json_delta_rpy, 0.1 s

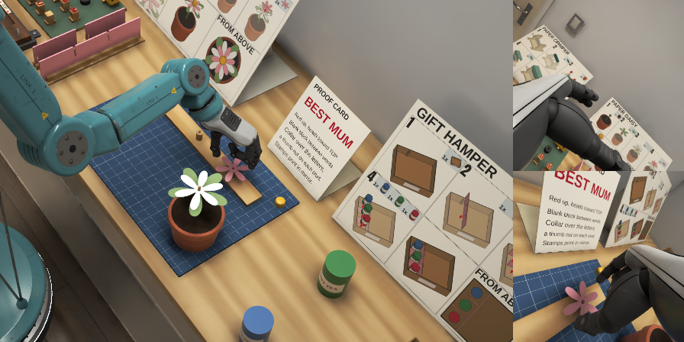R 393 -519 72, 1 -3 -100, 26 -97 3, 39, tips 15 10 125, 15 84 126, 6 43 74. L 390 87 330, 47 -88 -7, -88 -47 3, 96, tips 15 12 123, 21 -106 124, 4 -106 125. Base. Camera -406 -970 1236, 55 27 -79, 58 -80 12

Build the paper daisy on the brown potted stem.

{"right": {"rotation": {"roll": -0.1, "pitch": 0.2, "yaw": -0.2}, "grip": 0.41}}
